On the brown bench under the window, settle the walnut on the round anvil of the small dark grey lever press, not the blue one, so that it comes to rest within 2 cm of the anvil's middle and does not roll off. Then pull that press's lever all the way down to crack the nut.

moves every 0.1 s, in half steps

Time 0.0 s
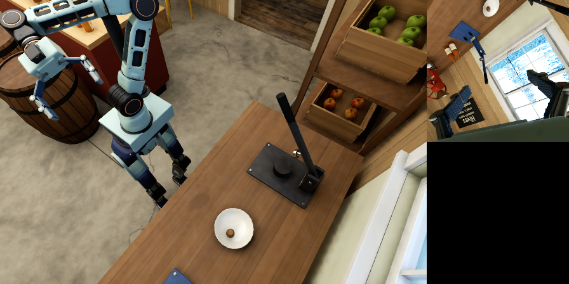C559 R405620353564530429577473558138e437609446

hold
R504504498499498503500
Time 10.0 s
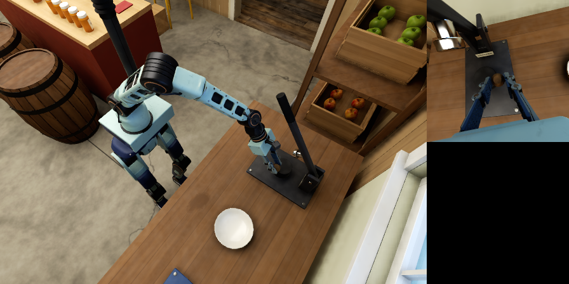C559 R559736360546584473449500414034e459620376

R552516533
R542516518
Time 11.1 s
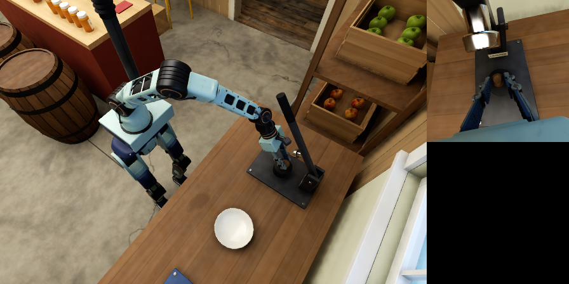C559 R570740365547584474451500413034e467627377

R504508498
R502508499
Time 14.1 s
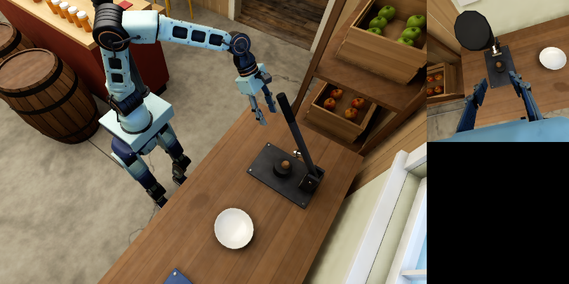C559 R544677385542585469440500420060e429598397

R521410488510502515500
R534418475511500517500
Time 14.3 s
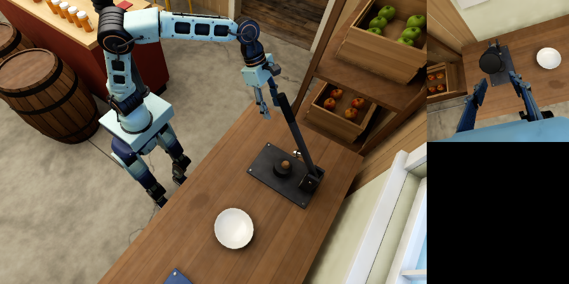C559 R546667383537589473440500420060e432599395

R538428470509500513500
R532446476508500510500
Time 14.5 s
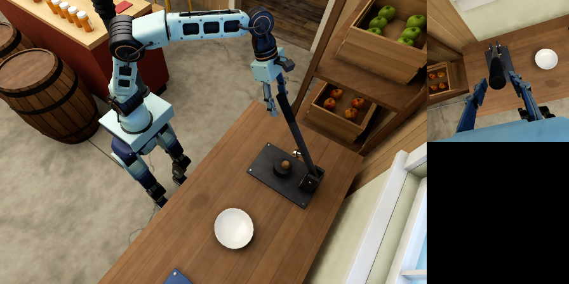C559 R550660380533591476440500420060e438602391

R524466485506500506500
R511482492502500504500e526518486
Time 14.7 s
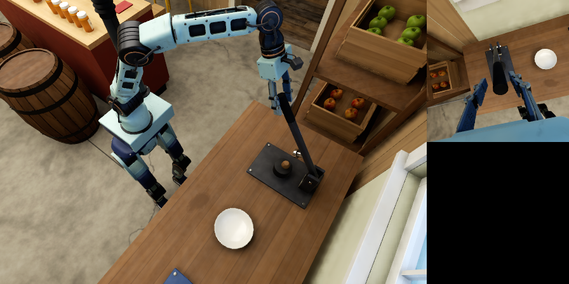C559 R553657378531593478440500420060e443605389

hold
hold
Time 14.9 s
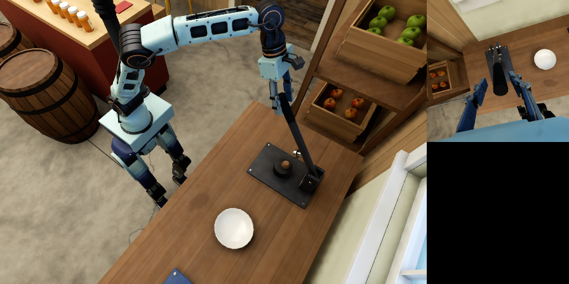C559 R552657378530593477440500420060e445606388

hold
R500500496500500500484
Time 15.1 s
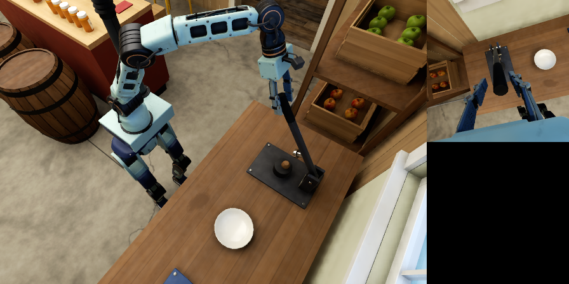C559 R552657378530593477440500420060e444606388

R498498492500500500460
R499498494500500500460
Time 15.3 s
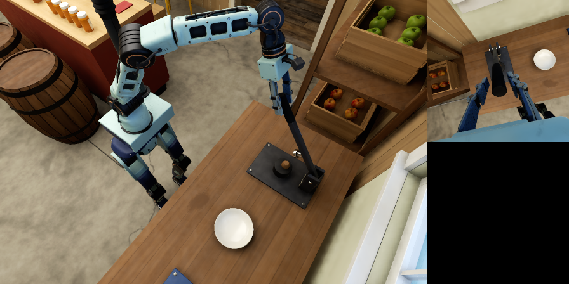C559 R552656377530593477440500420045e444606388

R499500498500500500460
R500502500500500500461
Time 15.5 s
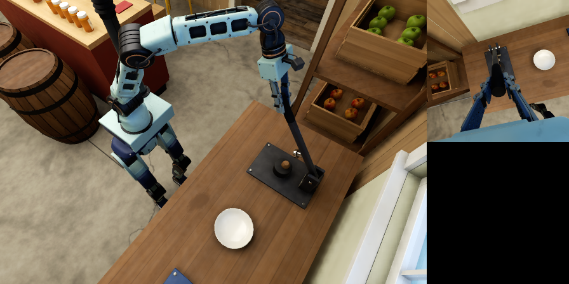C559 R552656377530593477440500420030e444606387

hold
hold
R499502503
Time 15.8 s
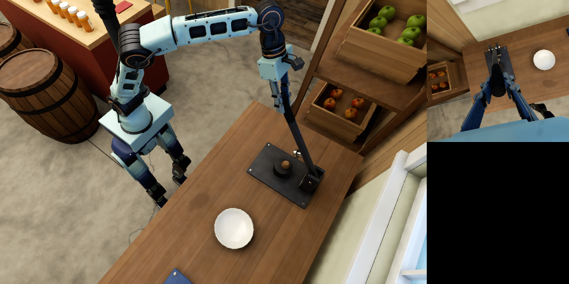C559 R552656377530592477440500420029e444606388

R490512508
R479524516
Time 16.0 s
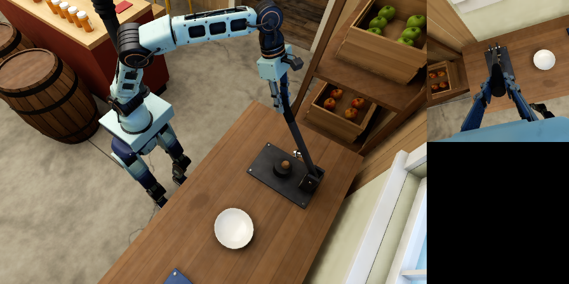C559 R551657378531592477440500420029e443605388

R463542529500500500500
R452560538
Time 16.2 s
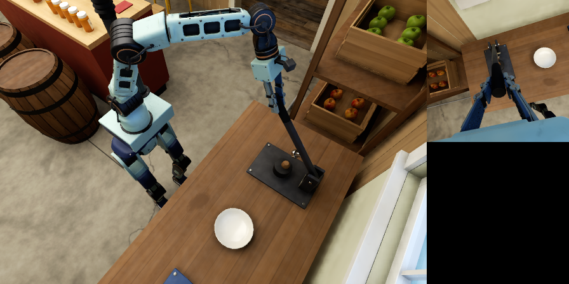C559 R547661381531592477440500420030e438602390

R450574541
R451582540501500502500
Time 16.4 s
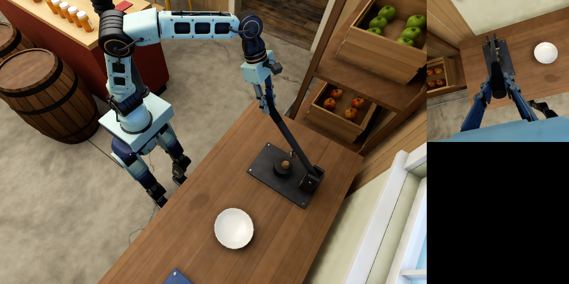C559 R541668386532592477440501420030e431599393

R456588536
R459594534499500503500
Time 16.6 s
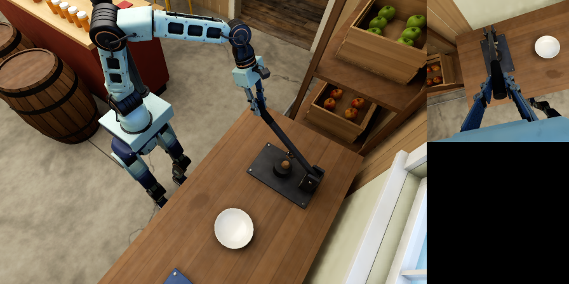C559 R535678390532592477440501420030e426598397

R468596529
R472598524
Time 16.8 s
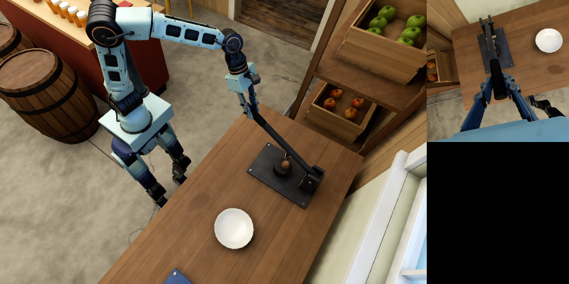C559 R530688394532592476440500420030e425597399

R478598519500500500500
R484600516
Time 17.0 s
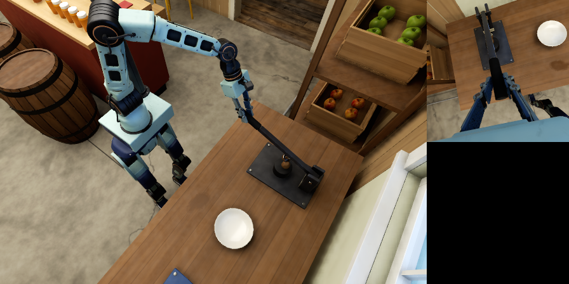C559 R526699397532591475439500420030e425597400

R491590509
R497576506e542514477
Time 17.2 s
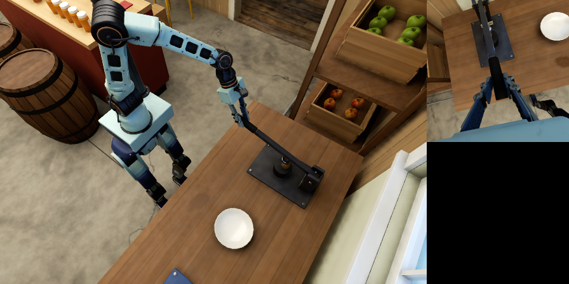C559 R524709399533591476440500420030e428598399

R504560503
R506540499500500500510
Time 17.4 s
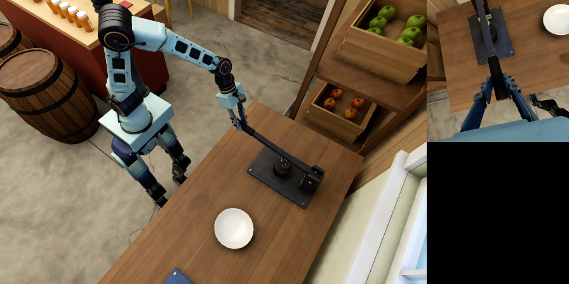C559 R523716400532592476440500420030e432599397

R508518498
R508506498
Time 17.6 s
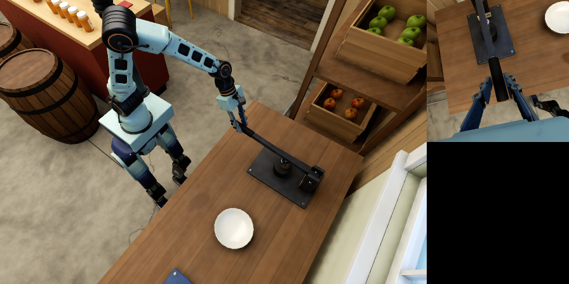C559 R523718399533591476440501420039e434600397

hold
R501496502
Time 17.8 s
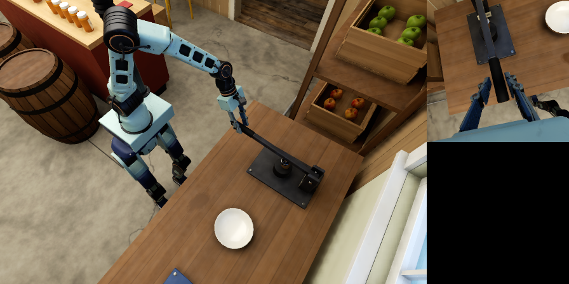C559 R523719399532592476440500420040e434600396

R499484503
R498472501
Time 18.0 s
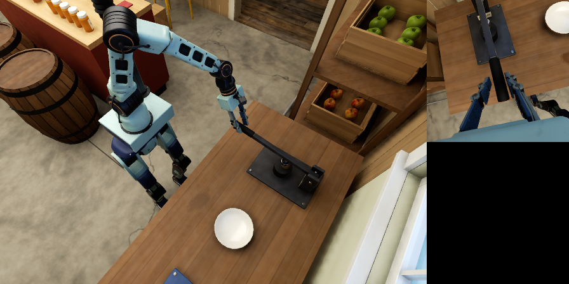C559 R523717400532592476440500420040e433599397

R496466502
R496468502
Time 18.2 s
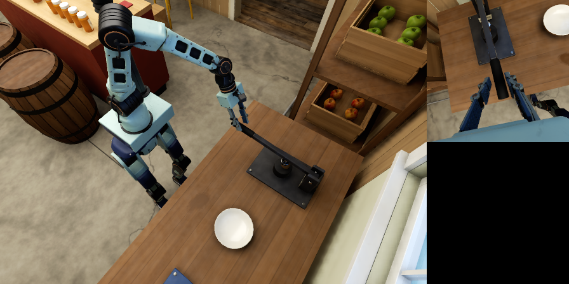C559 R523713400533591476440501420040e431598398

R498482501
hold
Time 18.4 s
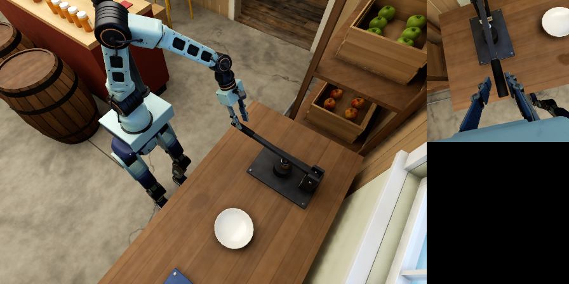C559 R523711400532591476440500420040e429598399

R500500500
R500500500500500500460
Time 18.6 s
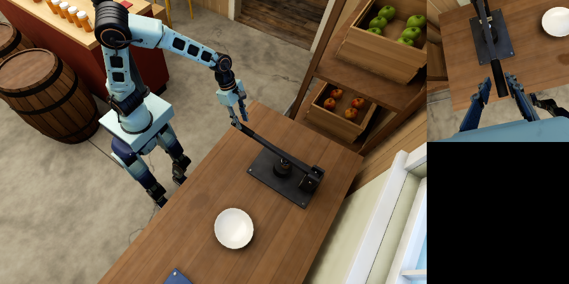C559 R523711400532592476440500420040e429598399

hold
hold
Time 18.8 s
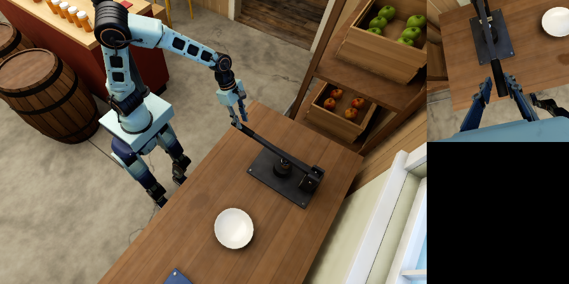C559 R523711400532591476440500420030e429598399

hold
hold
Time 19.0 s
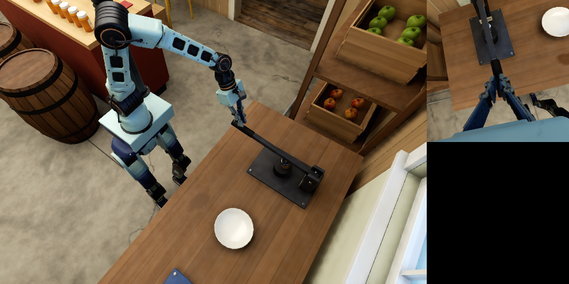C559 R523711400532591476440500420003e429598399

hold
R500502500
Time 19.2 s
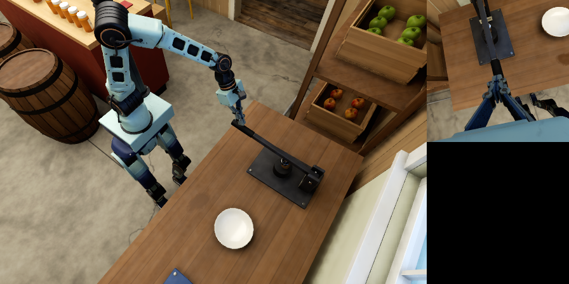C559 R523711400532591476440500420000e429598399

R498514501
R499526503
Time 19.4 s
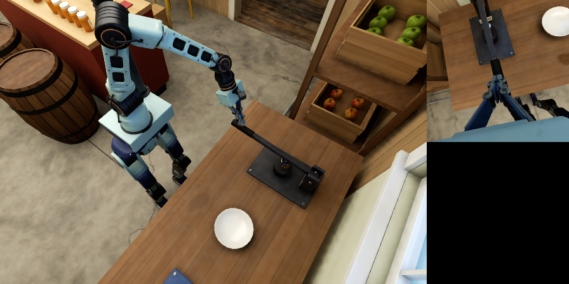C559 R523712400532591476440500420000e429598399

R497536504
R497548504
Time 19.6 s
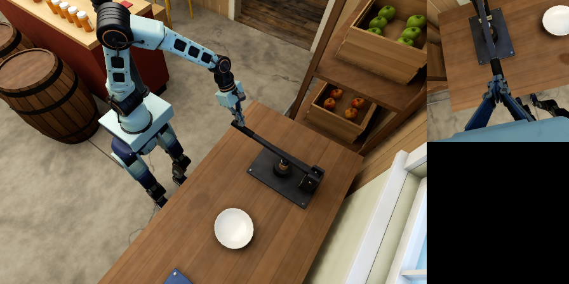C559 R522715400532591476440500420000e431599398

R501556502
R498552501
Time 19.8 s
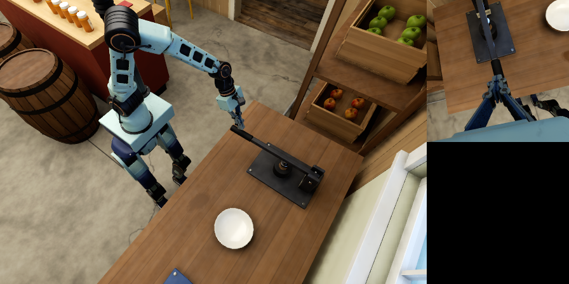C559 R522722401532592476440500420000e435600397

R498552501
R500554500
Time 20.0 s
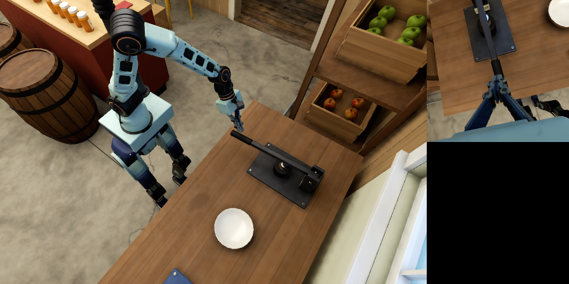C559 R522728401532592476440500420000e440602396

R503542501
R500528500
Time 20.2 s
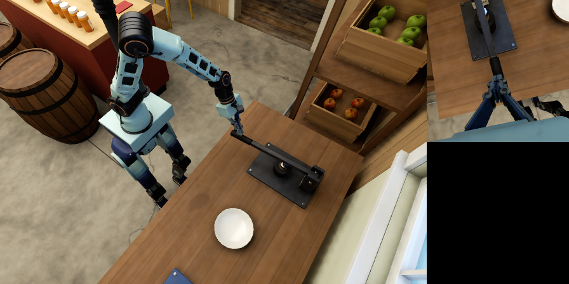C559 R522733401532592476440500420000e443604396

R500514500
hold
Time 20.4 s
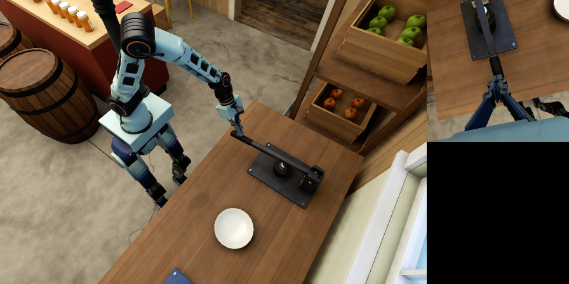C559 R522734401533591476440500420000e444604396

hold
hold
R498490501500500500500
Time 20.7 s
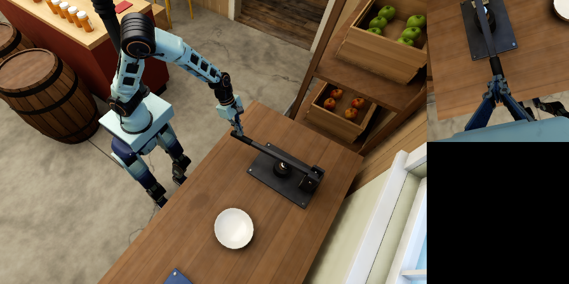C559 R522734401533591476440500420000e444604396

R496470502499500498540
R493440504499500498540e455478504
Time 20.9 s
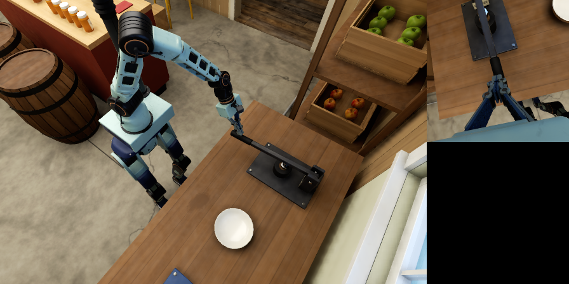C559 R522731401533591476440501420000e442603397

R492420507500500500540e440474508
R491414505498500501540e434476518
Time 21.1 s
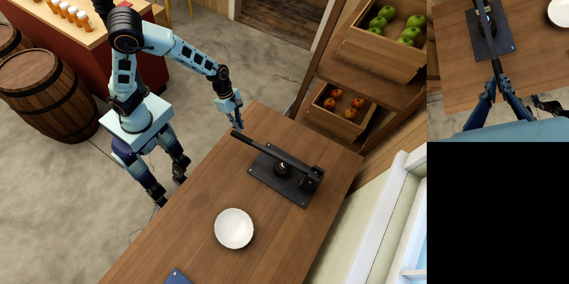C559 R521722401533591476440501420018e435600398

R492418507498500501540
R494438506500500500528
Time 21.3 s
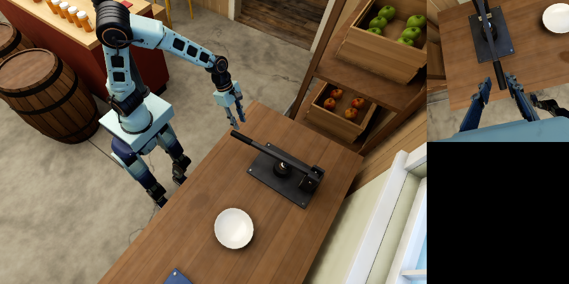C559 R520713402533591475440500420046e428598400

R497458504
R499480503
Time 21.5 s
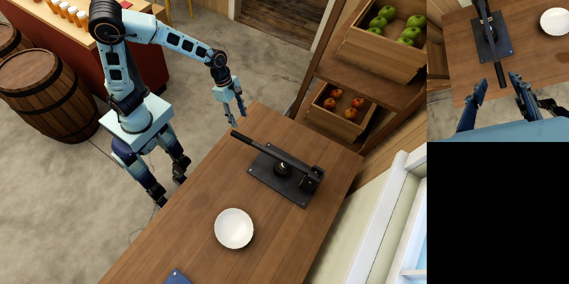C559 R520708403534591475440501420060e424596402

hold
hold
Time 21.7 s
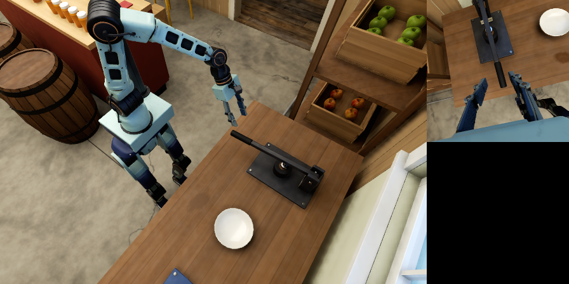C559 R520707403534591475440500420060e424596403

hold
hold
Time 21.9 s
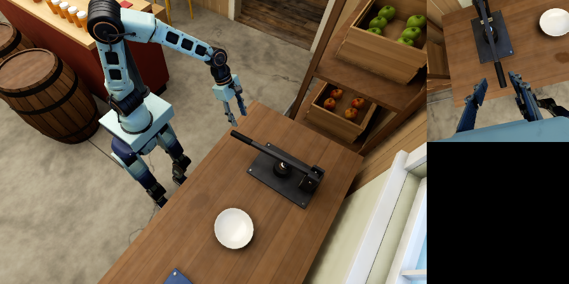C559 R520707403534591475440500420060e424596403

hold
hold
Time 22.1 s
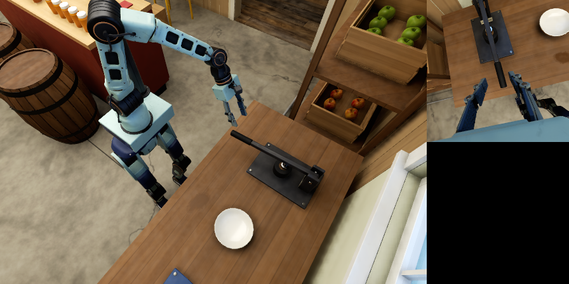C559 R520707403534591475440500420060e424596403

hold
hold
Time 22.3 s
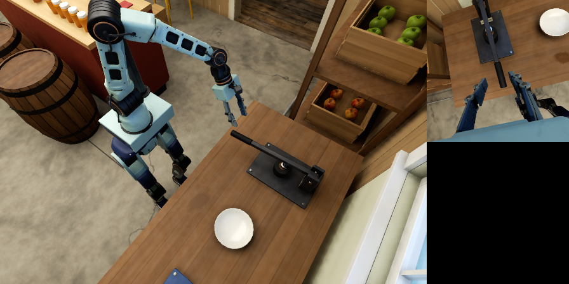C559 R520707403534591475440500420060e424596402

hold
hold
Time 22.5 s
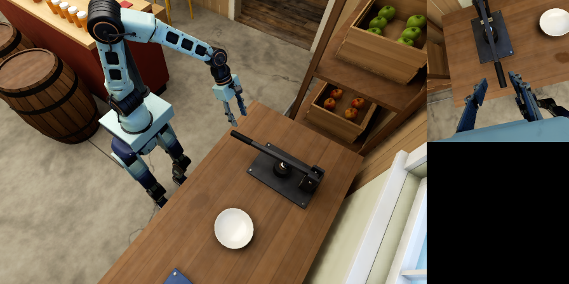C559 R520707403534591475440500420060e424596402

done
